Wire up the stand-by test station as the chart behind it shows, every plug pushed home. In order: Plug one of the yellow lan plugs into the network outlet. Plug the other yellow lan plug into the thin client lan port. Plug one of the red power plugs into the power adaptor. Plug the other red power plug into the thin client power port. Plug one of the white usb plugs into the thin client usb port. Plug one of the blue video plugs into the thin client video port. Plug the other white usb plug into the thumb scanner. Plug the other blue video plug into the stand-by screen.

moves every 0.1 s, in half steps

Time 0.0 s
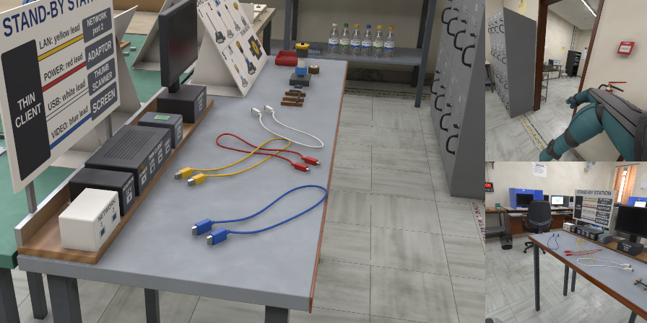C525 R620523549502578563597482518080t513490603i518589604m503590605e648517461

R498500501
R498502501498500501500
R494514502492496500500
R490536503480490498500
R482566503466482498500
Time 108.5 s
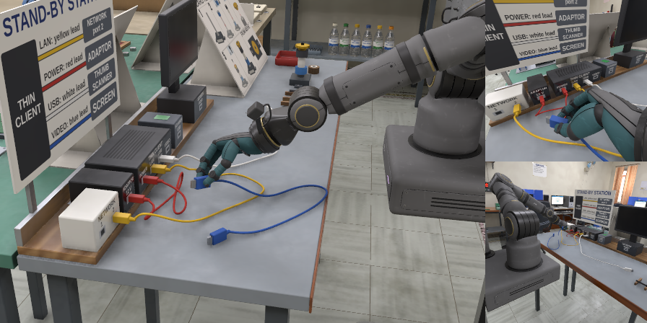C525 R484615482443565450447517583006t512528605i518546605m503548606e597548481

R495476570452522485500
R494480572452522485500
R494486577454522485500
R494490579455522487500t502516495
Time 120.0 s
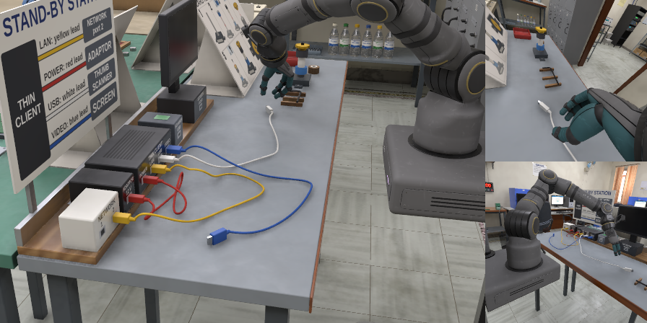C525 R519616602467590529587518546022t513522604i518557605m503557605e559543517

R523530547537514467500
R515538541532514471500
R507542536526510478500
R503534525516506486500
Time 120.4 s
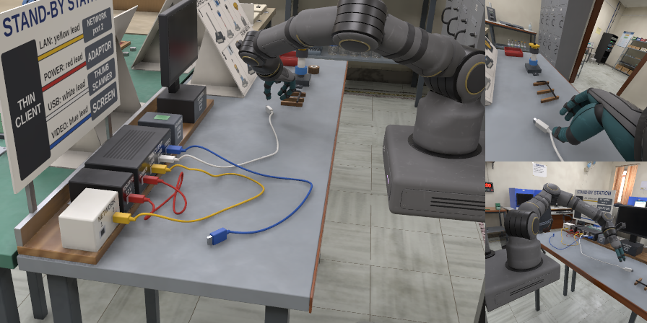C525 R523621609483587547591496541022t513522604i518557605m503557605e551556515

hold
hold
R501502502502500499500
hold
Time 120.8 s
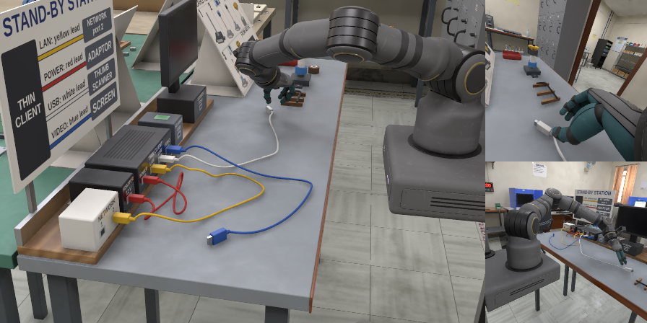C525 R523624611487586550591491539022t513522604i518557605m503557605e549560516

hold
R493512515500510500500t500501500i500499500m500499500
R484526527500516500500t501505500i499498500
R484538531500518500500t500501500i500499500
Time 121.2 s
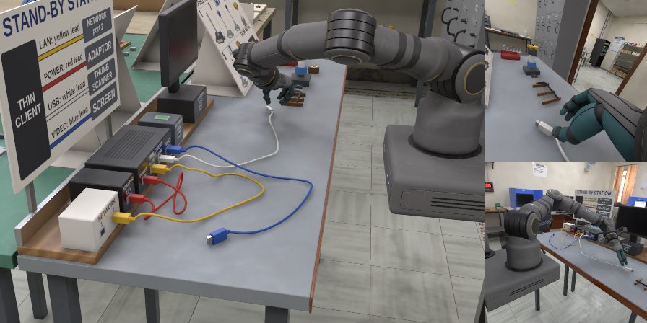C525 R522625612489585551593491536020t513523604i518556605m503556605e548562518

R487542528t500505499i500497500m500498500
R492540518t500498500i500500501m501500500
R494534513i500501500
Ri500501500m500501500
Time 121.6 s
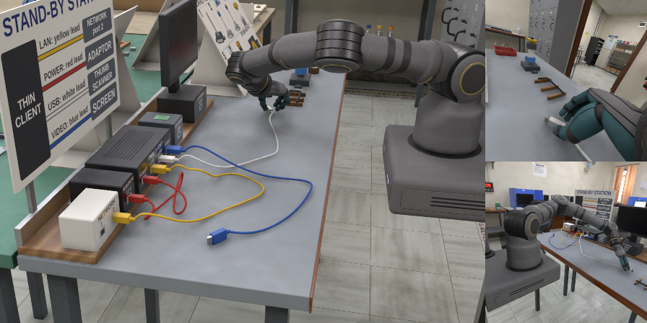C525 R520631616491585551595491531018t513524604i518555606m504555605e545567523

hold
R501504502
hold
hold
Rt500505500i500495500m500496500
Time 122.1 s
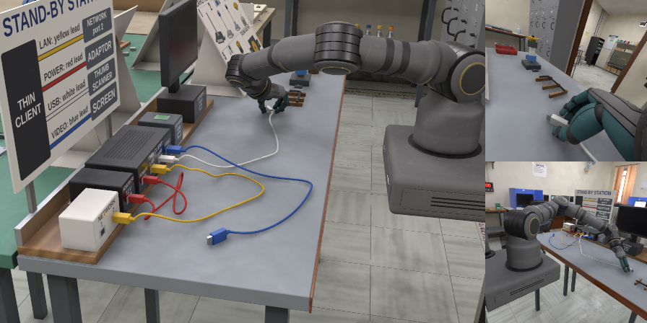C525 R520633616491585552594491531020t513523604i518556605m504556605e545568524

R500504500
Ri500495500
R498504501t500504500i500495500m500496500
Rt500504500i500495500m500496500
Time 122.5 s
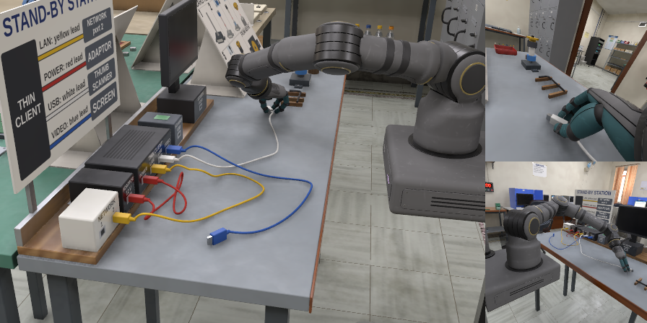C525 R520633616491585552594491531010t513528604i518549606m504554605e545568524

Rt500504500i500494500m500495500
Rt500499500i500499500
Rm499495500
Rm499495500
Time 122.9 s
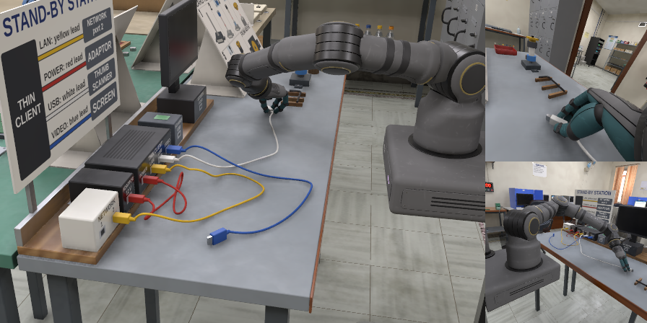C525 R520632616491585552594490531009t513528605i518548606m504551605e545568524

hold
Rm500494500
hold
Rm500494500
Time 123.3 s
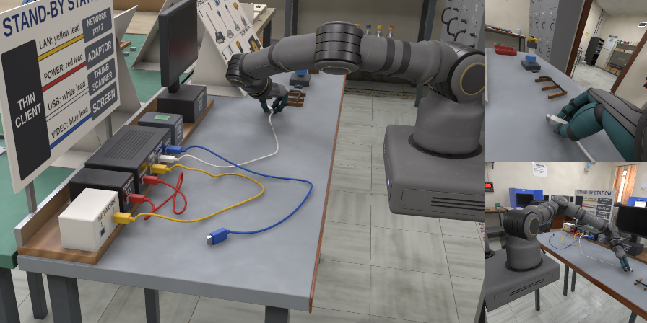C525 R520632616492585552594490531008t513527605i518548606m504548606e545568524

Rt500502499i500498499m500497499
Rt501508498i499494498m500497498
Rt501514495i499490496m500495497
Rt502518494i499488496m500493497
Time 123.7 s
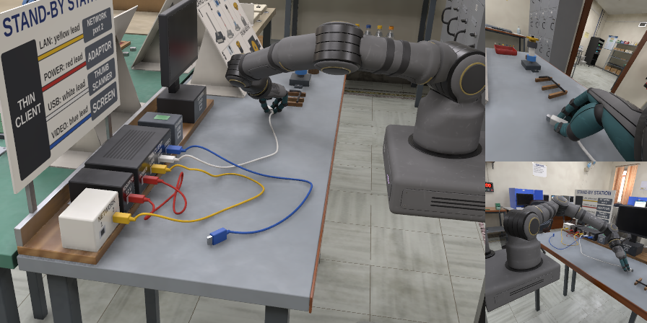C525 R520632616491585552594490531004t513529604i518546605m504547605e545568524

Ri499489495
hold
hold
hold
